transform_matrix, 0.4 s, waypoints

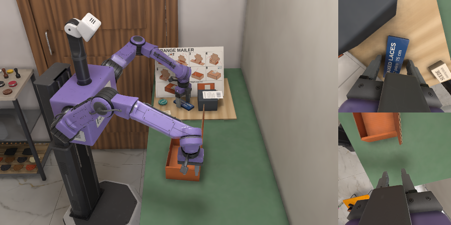R 614 -271 1007, -3 16 -99, 99 13 -1, 37. L 420 421 828, -1 0 -100, -50 -87 1, 72. Base. Camera 804 -1181 2000, -23 77 -60, 96 26 -3
right matrix: -0.128 0.991 -0.028 0.614 0.979 0.131 0.159 -0.271 0.162 -0.007 -0.987 1.007; gripper: 0.037
left matrix: 0.866 -0.499 -0.006 0.420 -0.499 -0.866 -0.004 0.421 -0.003 0.007 -1.000 0.828; gripper: 0.072
base: 0.000 0.000 0.000

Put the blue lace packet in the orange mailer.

right matrix: -0.128 0.991 -0.028 0.614 0.978 0.131 0.159 -0.272 0.162 -0.007 -0.987 1.007
left matrix: 0.866 -0.500 -0.004 0.420 -0.500 -0.866 -0.004 0.422 -0.002 0.006 -1.000 0.823
